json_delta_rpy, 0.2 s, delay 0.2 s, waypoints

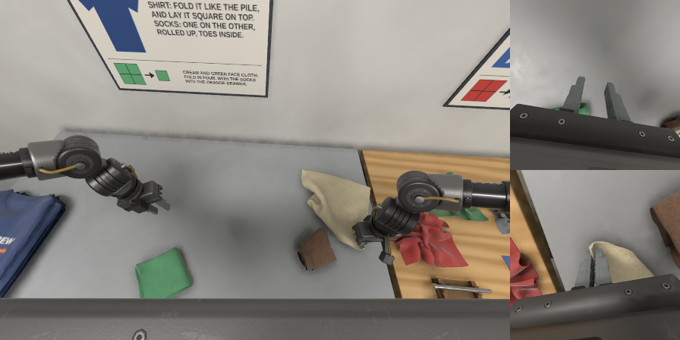R 339 -348 856, 0 0 -100, -4 100 0, 4. L 429 309 916, 6 -25 -97, 22 -94 25, 33. Base. Head 0 54. Camera 123 0 1560, 58 0 -81, 0 -100 0

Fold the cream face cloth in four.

{"right": {"position": {"x": -4.9, "y": 0.0, "z": -0.1}, "rotation": {"roll": 0.1, "pitch": 0.2, "yaw": -0.4}, "grip": 0.00}, "left": {"position": {"x": 0.4, "y": -0.1, "z": -0.3}, "rotation": {"roll": -0.4, "pitch": -0.2, "yaw": 0.0}}, "base": {"forward": 0.0, "left": 0.0, "turn_left": -0.1}, "head": {"pan": 0.1, "tilt": 0.0}}
